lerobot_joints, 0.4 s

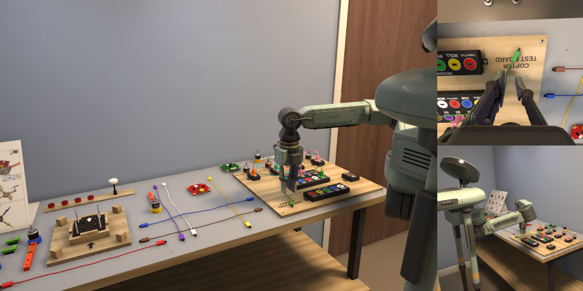R joints 55 109 -81 121 -70 87 70, 622 62 62, 0 0 -100, 4 100 0, 21. Torso joints 592. Base. Camera -172 634 539, 88 -35 -31, -38 -92 -5
{"j1.pos": 54.7, "j2.pos": 108.7, "j3.pos": -81.4, "j4.pos": 120.8, "j5.pos": -69.7, "j6.pos": 87.5, "j7.pos": 69.6, "grip.pos": 17, "t1.pos": 591.9, "forward.pos": 0.0, "left.pos": 0.0, "turn_left.pos": 0.0}

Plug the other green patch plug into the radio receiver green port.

{"j1.pos": 54.3, "j2.pos": 107.2, "j3.pos": -78.4, "j4.pos": 119.9, "j5.pos": -69.4, "j6.pos": 91.1, "j7.pos": 70.0, "grip.pos": 17, "t1.pos": 591.0, "forward.pos": 0.1, "left.pos": 0.2, "turn_left.pos": 0.0}
